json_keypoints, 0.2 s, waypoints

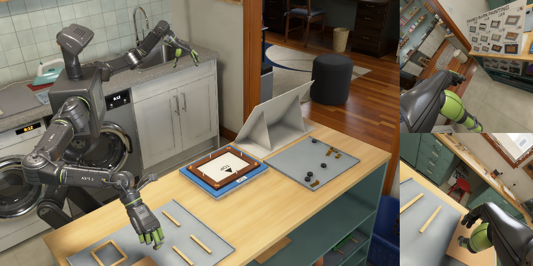R 343 -694 117, 4 -6 -100, 57 -82 7, 25, tips 15 27 125, 24 67 126, 6 67 126, -10 40 66, -21 39 60. L 508 338 331, 0 0 -100, -100 0 0, 96, tips 15 12 123, 21 -106 124, 4 -106 125, -13 -107 122, -28 -104 102. Base. Camera 480 -1636 1061, 3 86 -50, 100 -7 -6
{"right": {"points": [338.3, -687.0, 236.4, 330.5, -675.5, 115.1, 356.4, -712.3, 118.3], "thumb": [15.1, 26.6, 124.6], "index": [23.5, 66.6, 125.8], "middle": [6.0, 66.9, 125.7], "ring": [-10.1, 39.8, 66.1], "little": [-21.4, 39.2, 59.8]}, "left": {"points": [508.2, 337.6, 450.8, 450.0, 337.5, 331.0, 566.0, 337.6, 330.7], "thumb": [15.0, 12.0, 123.1], "index": [21.1, -105.6, 124.2], "middle": [4.0, -106.2, 125.3], "ring": [-12.6, -106.9, 121.5], "little": [-28.1, -104.4, 102.2]}, "base": [0.0, 0.0, 0.000]}

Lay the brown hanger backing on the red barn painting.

{"right": {"points": [319.2, -745.3, 231.0, 308.4, -730.2, 110.3, 334.3, -767.0, 111.8], "thumb": [15.3, 26.3, 124.9], "index": [23.4, 67.1, 125.7], "middle": [6.0, 67.7, 125.6], "ring": [-10.2, 39.8, 66.0], "little": [-21.1, 39.2, 60.0]}, "left": {"points": [508.4, 337.8, 450.7, 450.0, 337.6, 330.9, 566.0, 337.6, 330.6]}}
